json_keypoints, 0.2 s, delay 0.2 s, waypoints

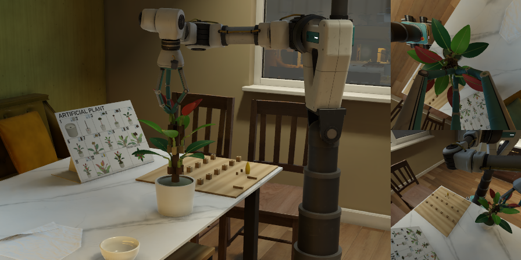R 504 -81 354, 0 -11 -99, 90 -43 5, 2, tips 0 -8 199, 4 3 199, -8 5 199. Base. Camera 657 1736 698, -13 -97 -22, -99 13 1
{"arm": {"points": [504.0, -68.6, 473.6, 494.3, -76.5, 353.7, 514.3, -86.0, 354.8], "thumb": [0.0, -7.5, 198.7], "index": [4.2, 3.0, 198.7], "middle": [-8.4, 5.0, 199.1]}, "base": [0.0, 0.0, 0.000]}

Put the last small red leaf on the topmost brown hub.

{"arm": {"points": [502.4, -69.1, 471.0, 493.9, -77.4, 351.1, 512.0, -86.1, 352.1], "thumb": [0.0, -2.3, 196.8], "index": [0.3, 1.5, 196.6], "middle": [-1.2, -1.7, 196.1]}, "base": [-0.1, 0.7, 0.000]}
